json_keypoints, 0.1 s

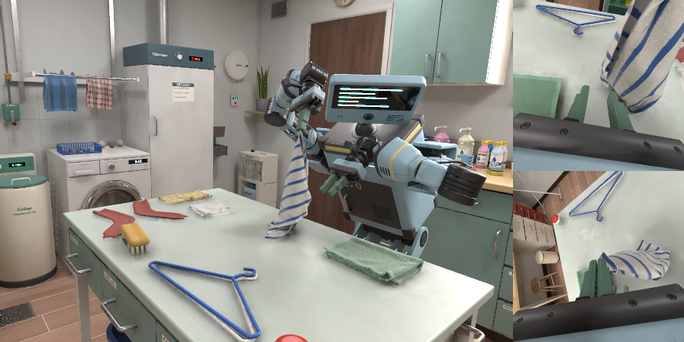R 570 65 1214, 56 31 -77, -8 -90 -42, 1. L 495 124 1018, 79 -13 -60, -17 -99 -1, 30. Base. Camera 1402 835 1300, -64 -74 -20, -76 65 3
{"right": {"points": [503.3, 27.7, 1306.2, 570.7, 74.3, 1218.0, 569.0, 55.0, 1209.1]}, "left": {"points": [400.3, 139.3, 1090.3, 490.9, 99.2, 1018.1, 499.4, 148.7, 1018.7]}, "base": [0.0, 0.0, 0.000]}

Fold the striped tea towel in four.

{"right": {"points": [503.1, 27.3, 1306.6, 570.6, 74.7, 1218.7, 568.8, 54.0, 1209.1]}, "left": {"points": [409.1, 138.1, 1085.8, 503.0, 99.5, 1017.1, 510.3, 149.1, 1017.5]}}
